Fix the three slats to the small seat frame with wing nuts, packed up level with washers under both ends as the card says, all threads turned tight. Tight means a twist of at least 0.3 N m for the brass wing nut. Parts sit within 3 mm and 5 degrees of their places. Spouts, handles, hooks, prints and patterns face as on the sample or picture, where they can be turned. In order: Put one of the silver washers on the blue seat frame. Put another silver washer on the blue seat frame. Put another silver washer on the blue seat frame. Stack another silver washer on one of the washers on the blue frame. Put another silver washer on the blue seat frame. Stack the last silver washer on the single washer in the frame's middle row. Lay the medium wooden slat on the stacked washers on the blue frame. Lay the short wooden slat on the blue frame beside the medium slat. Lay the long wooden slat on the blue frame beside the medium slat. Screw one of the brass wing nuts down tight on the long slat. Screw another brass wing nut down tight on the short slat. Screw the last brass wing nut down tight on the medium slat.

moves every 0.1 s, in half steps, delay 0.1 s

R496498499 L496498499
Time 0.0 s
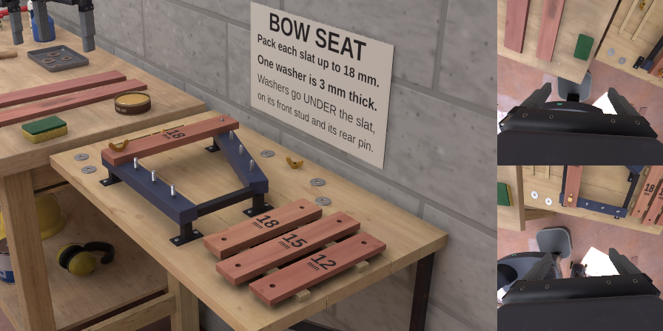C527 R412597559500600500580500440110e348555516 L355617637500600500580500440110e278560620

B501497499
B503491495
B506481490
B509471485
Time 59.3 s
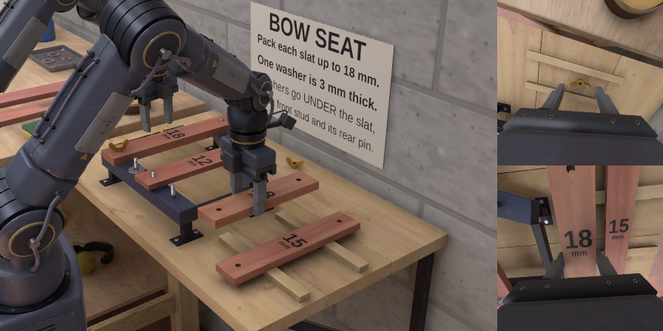C527 R493667536500600500559500420057e458568479 L438679653500600500567500574061e397578600

R442452548
R435474556e490496522
R434490557
R441498550
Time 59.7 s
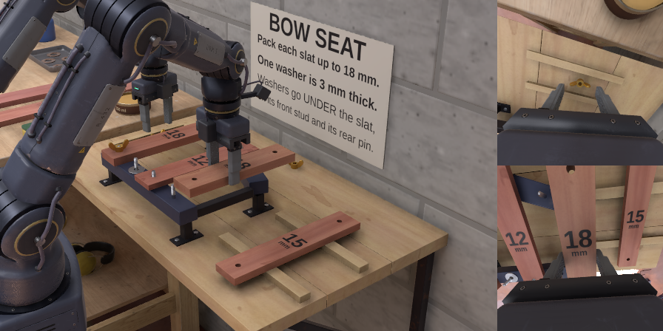C527 R481659547500600499559500419057e453565482 L438679653500600500567500574061e397578600

R451498539
R465498526
R481498514
hold
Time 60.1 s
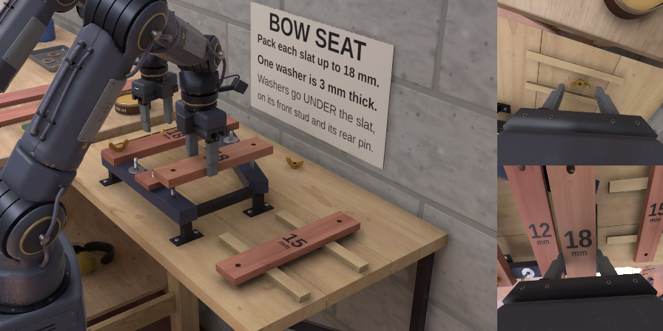C527 R471659555500600499559499420057e452565487 L438679653500600500567500574061e397578600

R497498501
hold
hold
R499504497501500498500
R500512496
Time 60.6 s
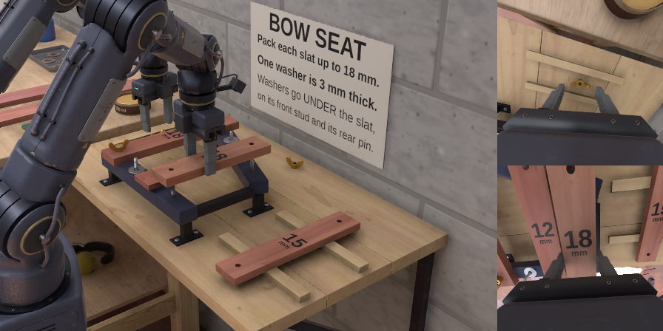C527 R471659556500600500559500420057e452565488 L438679653500600500567500574061e397578600

R499514497
R499510497
R499510497
R499510497
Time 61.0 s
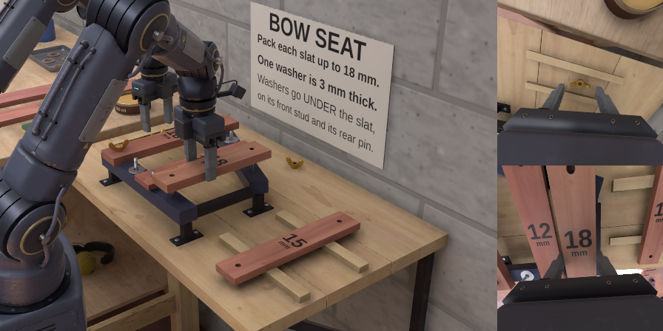C527 R471662555500600500559500420057e452565489 L438679653500600500567500574061e397578600

R498516499
R498520499
R498522499
R498522499
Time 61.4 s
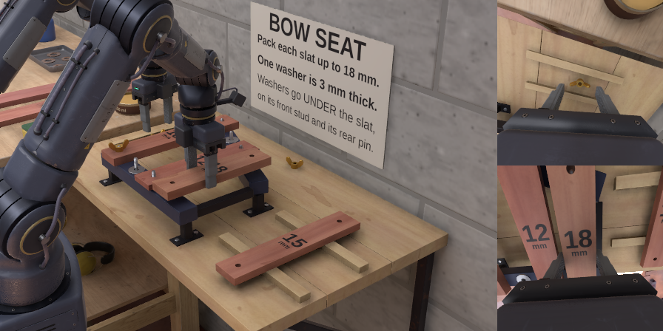C527 R471666555500600500559500420057e453566490 L438679653500600500567500574061e397578600

R501516498
R499508497
hold
R498498499
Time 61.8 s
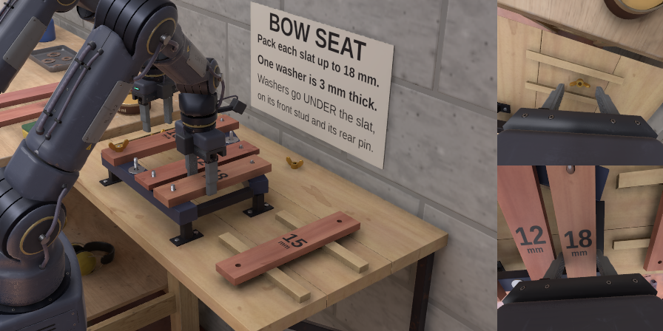C527 R471670555500600500559500419057e454567492 L438679653500600500567500574061e397578600

hold
hold
R498500499501500498510
R498500499501500498504
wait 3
R499498497
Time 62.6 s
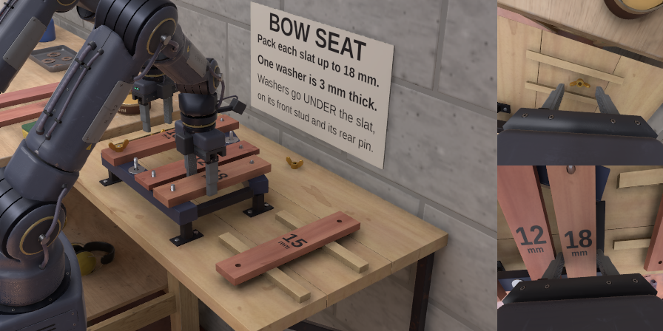C527 R471670555500600500559500420061e455567492 L438679653500600500567500574061e397578600

R499490497
R499480497
R505466491500500500516
R514456478
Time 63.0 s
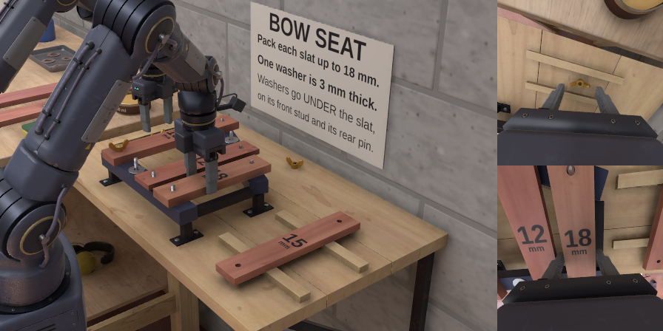C527 R471668555501600500559499420061e454567491 L438679653500600500567500574061e397578600

R529460459
R551472428
R561484415
R561496413
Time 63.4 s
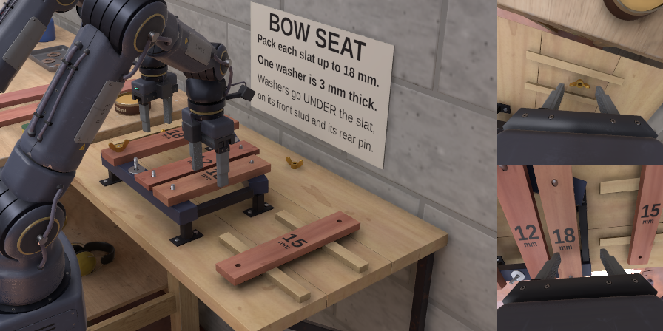C527 R477660547501600500559500420077e452564482 L438679653500600500567500574061e397578600

R560504415
R561510413
R558520420
R556530423500500500500
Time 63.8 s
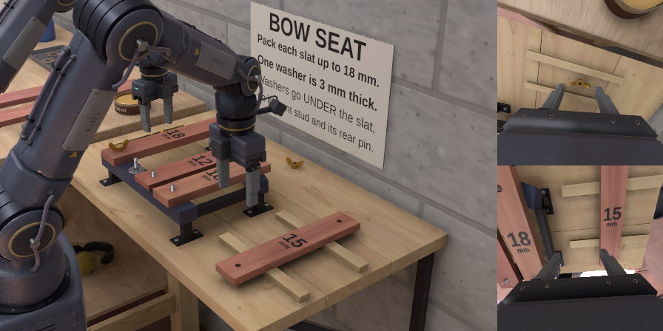C527 R491661528500600500559500420077e452563472 L438679653500600500567500574061e397578600

R546538436
R531546456
R517542473
R505530487
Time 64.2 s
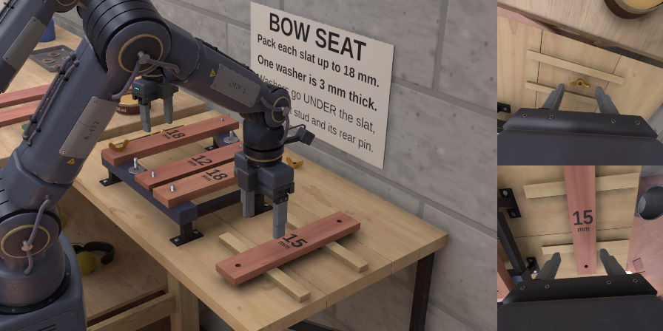C527 R501669515500600500559500420077e455566469 L438679653500600500567500574061e397578600

R500516496
R498506499
hold
hold
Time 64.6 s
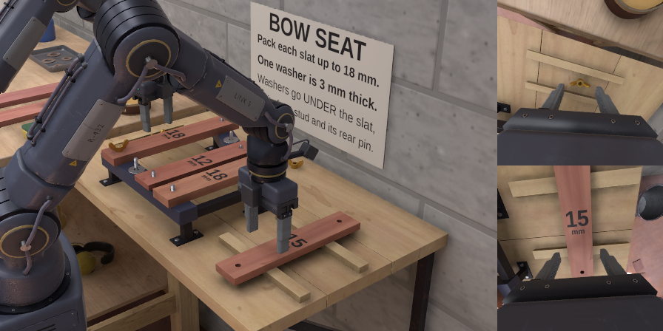C527 R502674513500600500559500420077e457567469 L438679653500600500567500574061e397578600

R499510502
R499520502e519514503
R500528500
R501528498
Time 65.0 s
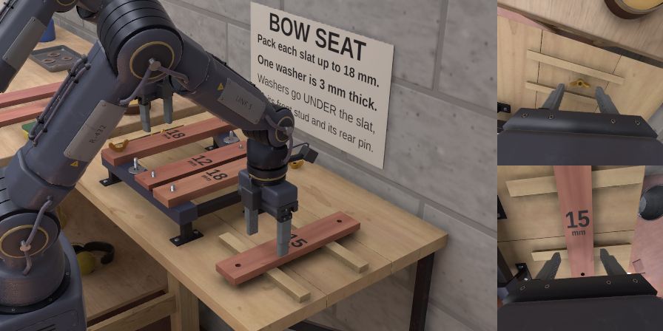C527 R502676514500600500559500420077e459569470 L438679653500600500567500574061e397578600

R498526499
R498520499500500500500
R496514498
R498508499
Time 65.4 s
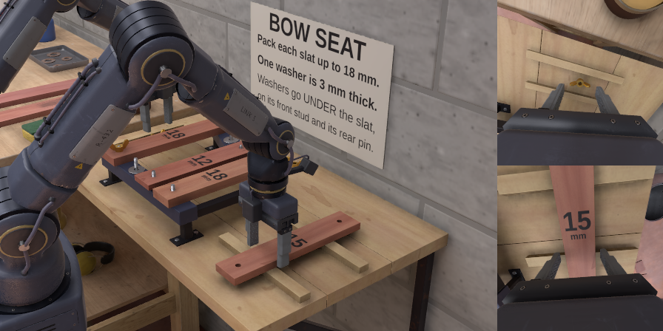C527 R502682514500600500560500420077e462571471 L438679653500600500567500574061e397578600

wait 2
R498498499500500500460
R498498499500500500460
R498498499500500500460
hold
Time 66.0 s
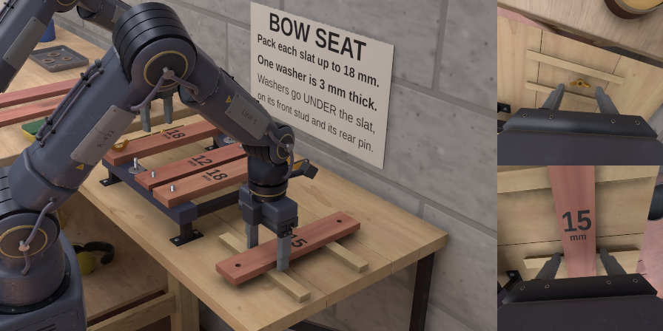C527 R502683513500600500560500420077e463571471 L438679653500600500567500574061e397578600

R498498499500500500460
R498498499500500500460
R498498499500500500490
R498498499500500500490
R498498499500500500490
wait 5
R498486499
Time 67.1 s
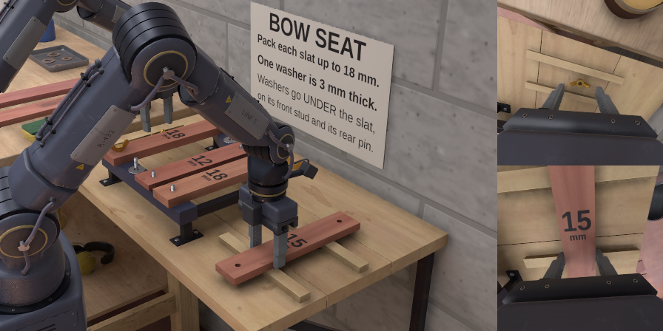C527 R502683513500600500560500420057e463571471 L438679653500600500567500574061e397578600

R497468501
R492440510
R485418519
R470412538
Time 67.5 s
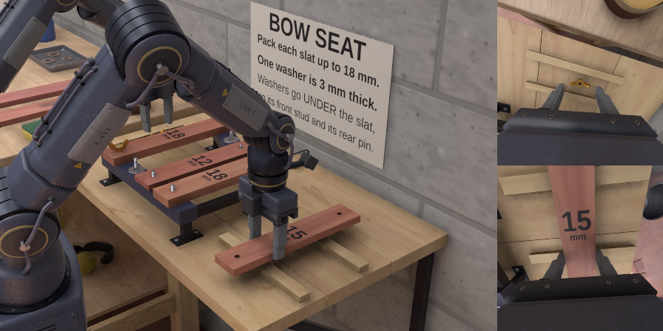C527 R502677514499600499559500420057e460569470 L438679653500600500567500574061e397578600

R457424554
R449440568
R442454577
R437468582
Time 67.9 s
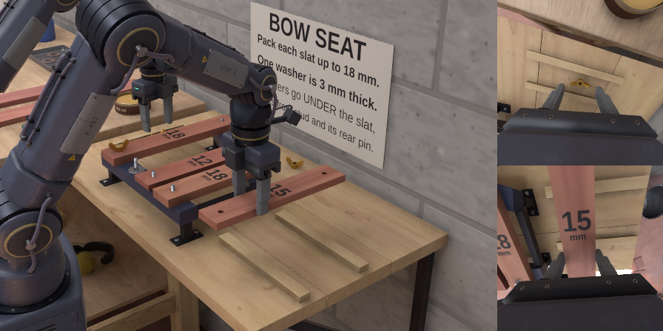C527 R494661525500600499559500420057e452564471 L438679653500600500567500574061e397578600

R435478585
R436488583
R433492584
R434496583
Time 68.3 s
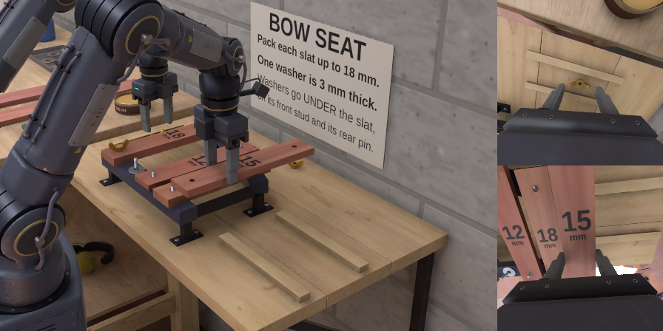C527 R480656544500600499559499420057e451563480 L438679653500600500567500574061e397578600

R435496585
R435498585
R435498585
R436498584e496520566
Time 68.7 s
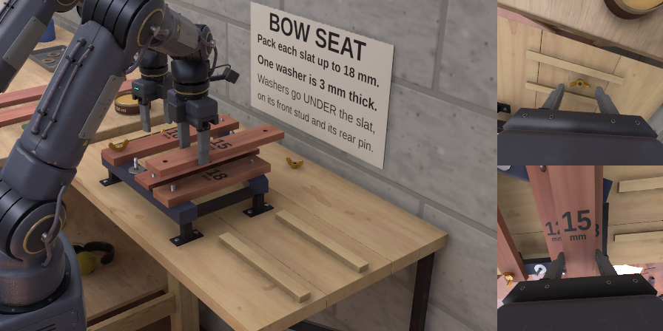C527 R466656563500600499559499420057e450565493 L438679653500600500567500574061e397578600

R437498582
R445500570
R458502552
R474506531
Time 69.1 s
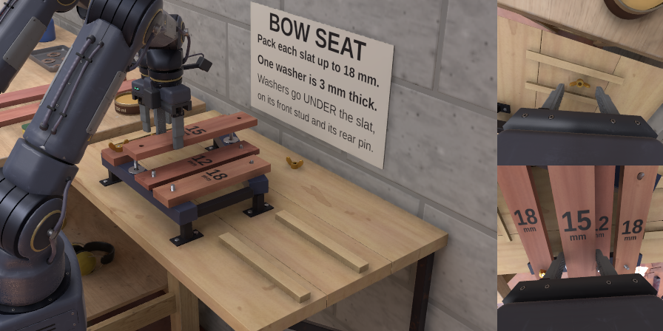C527 R452656580500600499559499420057e448569508 L438679653500600500567500574061e397578600

R487510516
R496508503502500501500
hold
hold
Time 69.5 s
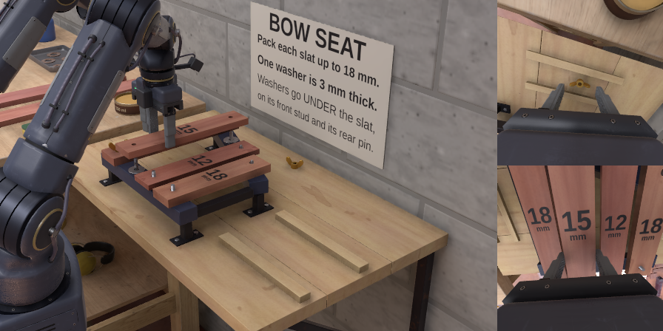C527 R449658585499600499560500420057e447571512 L438679653500600500567500574061e397578600

hold
R501498498501500498500
L499500497
R500504496502500496500 L499508497
R500510496 L496518498500502500500
R500512496 L496526498
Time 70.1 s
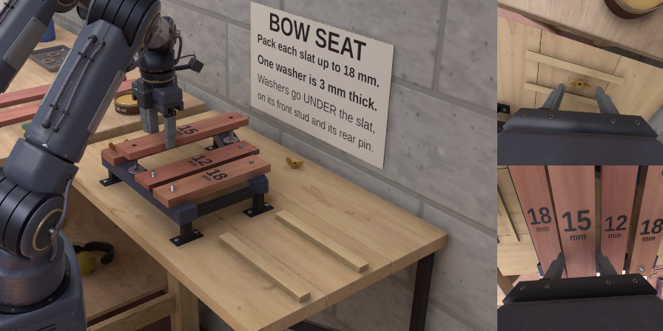C527 R449659585500600500560500420057e447571512 L438680653500600500567500574061e398579601

R501512498 L499528497
R501510498 L499522497
R500510496 L499520497
R500514496 L499514497
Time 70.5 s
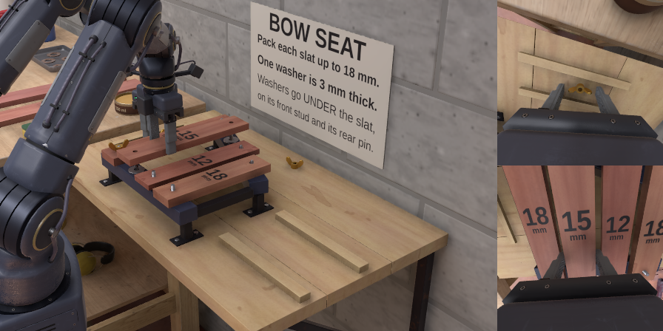C527 R449662585500600500560500420057e447571513 L437685653500600500568500573061e399581602

R499518497 L499506497
R498518499
R498518499
R501512498
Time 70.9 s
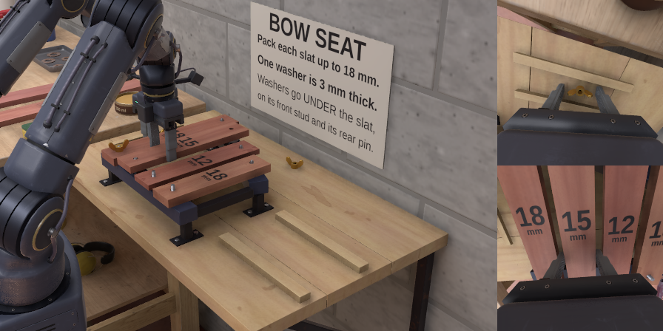C527 R449666585500600500560500420057e448573514 L437687653500600500568500573061e400582603

R501506498
hold
hold
hold
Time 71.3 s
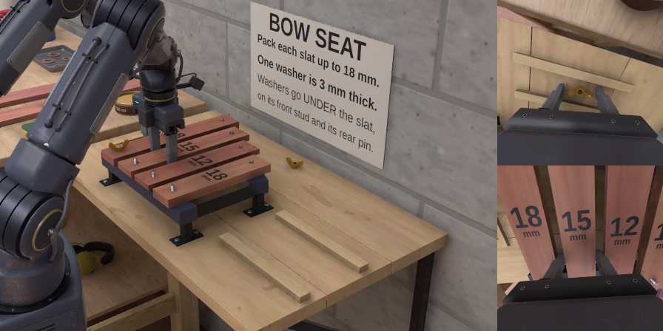C527 R449668585500600500560500420057e448573515 L437687653500600500568500573061e400582603

R499500497501500498510 L499500497500500500478
R499500497501500498504
hold
hold
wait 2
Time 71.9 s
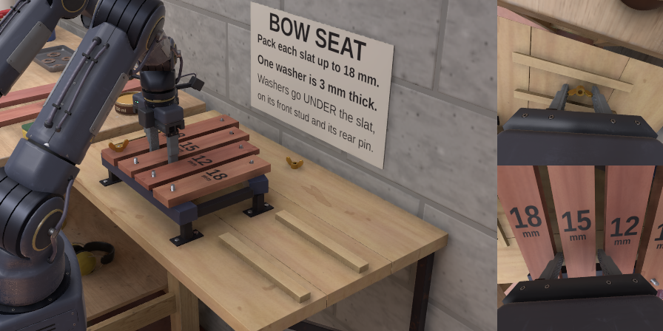C527 R449668585500600500560500420062e448573515 L438687654500600500568500573044e400582603

hold
L497500496500500500493
R498490499 L497494496
R498478499 L497482496500500500504
R506458497500498500492 L498456495
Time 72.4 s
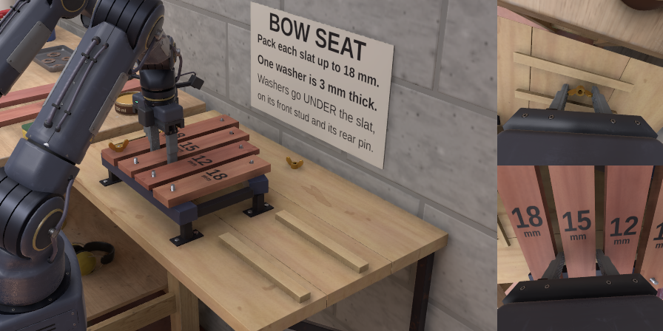C527 R449667585501600500560500420061e448573515 L437687653500600500568500573044e400582602

R518438496501494498500 L499428490
R540432494505488496500 L500412479500502500500
R566440495506482494500 L499406465500506500500
R588454493507480492500 L498414446502512501500
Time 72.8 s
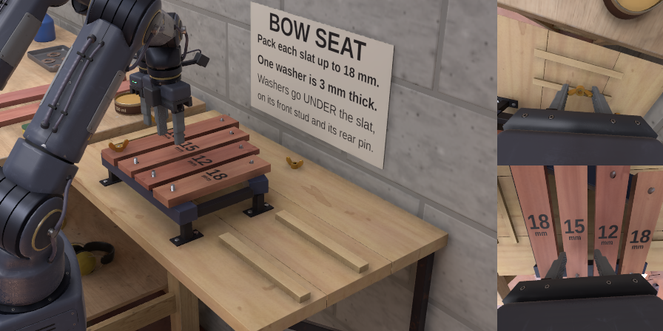C527 R456654585503600502565500424053e447570510 L437671650500600500569500573044e395575598

R600468493509478491500 L498426428502516501500
R607478492509476491500 L498440412499516502500
R607486492508476493500 L497456405499516502500
R594492495508480493500 L498472401500518500500
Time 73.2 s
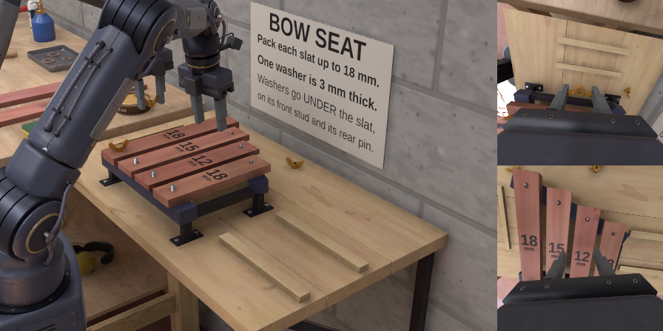C527 R478648584507599509577500436053e453571505 L437657634500600500577500564044e386564588

R581494494506484494500 L496484395500520500500
R557496495505488496500 L494490394499520502500
R536500497 L496496395497520501500
R520500497501498498500 L496498395498518499500
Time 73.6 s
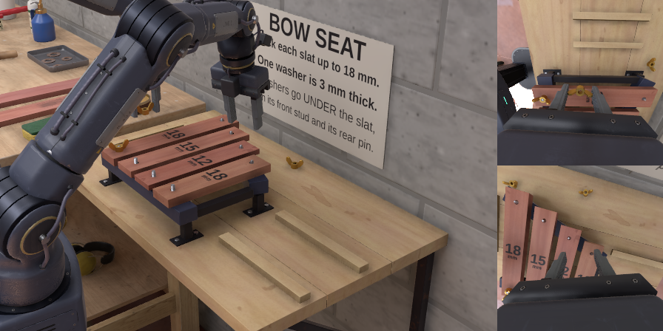C527 R494647583509599514584500445053e459575503 L436654612500600501585500552044e377557579

L496498395500518500500
L497498393500518500500
R498498499 L496500395500516500500
L495504409498514499500
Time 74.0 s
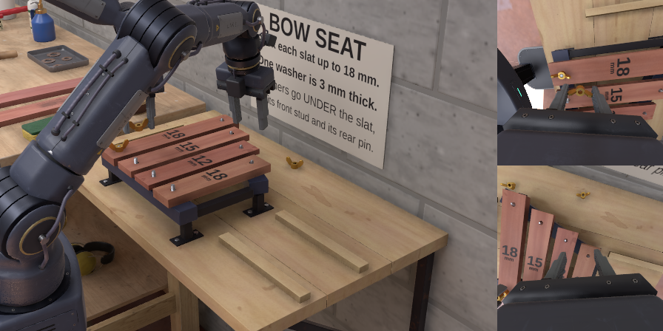C527 R496648583509599514584500446053e460576503 L436654589500600501592500540044e371554572

L496514429498510499500
L498520453500508500500
L498522478
L497516494
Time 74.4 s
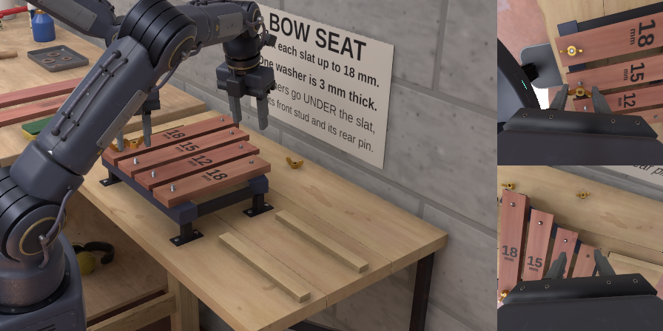C527 R496647583510599514584500445053e460576503 L436657575500600501594500533044e371554568

L498506499
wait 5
L498500499
hold
hold
hold
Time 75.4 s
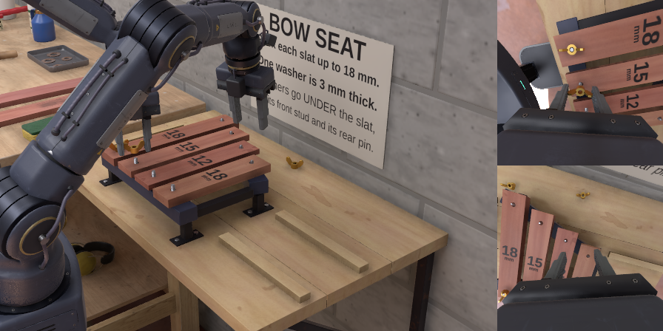C527 R496647583510599514584500445053e460576503 L435659575500600500594500533044e372554568

L498506499
L500514500
L500514500
L498510499
L496508498
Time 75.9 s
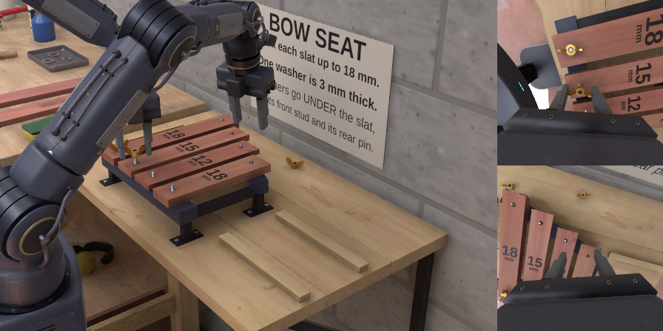C527 R496648583510599514584500445053e460576503 L436661575500600500594500533044e374554568

L498508499
L498508499
L498508499
L498506499
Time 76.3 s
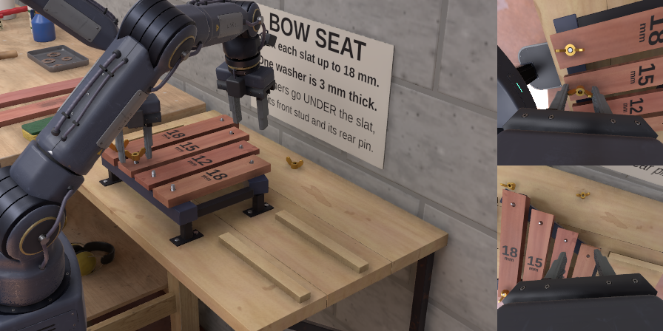C527 R496647583510599514584500445053e460576503 L436663575500600500594500533044e375555567

L498504499
hold
hold
L498502499500548500500
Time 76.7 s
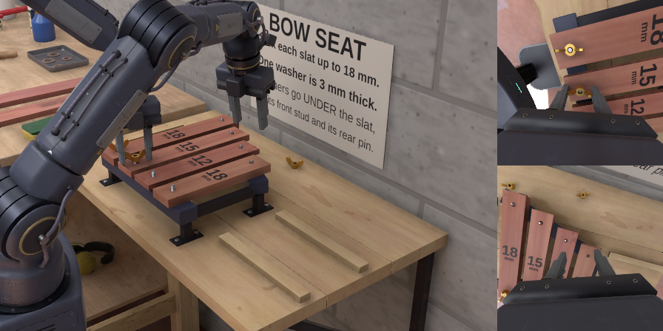C527 R496647583510599514584500445053e460576503 L436664575500600500594500533044e376555567

L498502499500596500500
L498502499500616500500
L497502501500616500500
L497502501500616500500
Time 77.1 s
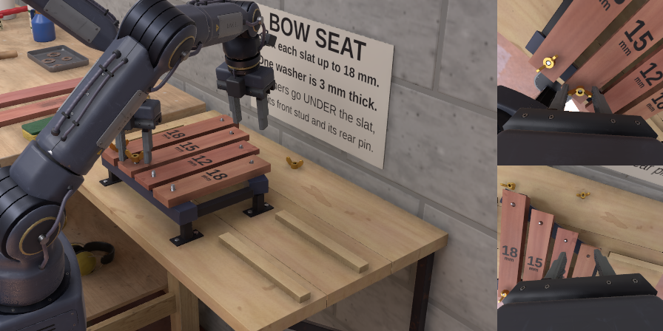C527 R496648583510599514584500445053e460576503 L436664575500600500594500466044e375555572

L497502501500616500500
L497502501500616500500
L498502499500618500500
L498500499500618500500
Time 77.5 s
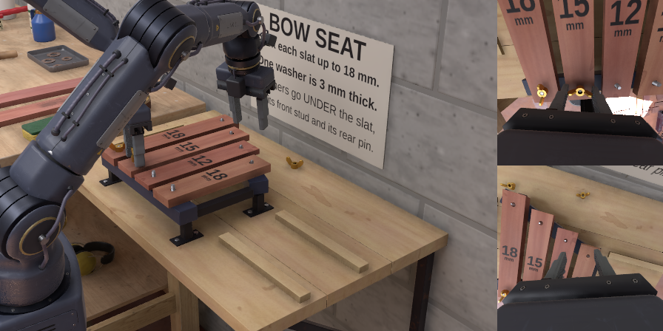C527 R496647583510599514584500445053e460576503 L436664575500600500536500407044e374557579

L498500499500618500500
L498500499500618500500
L498500499500616500500
L500500500500618500500
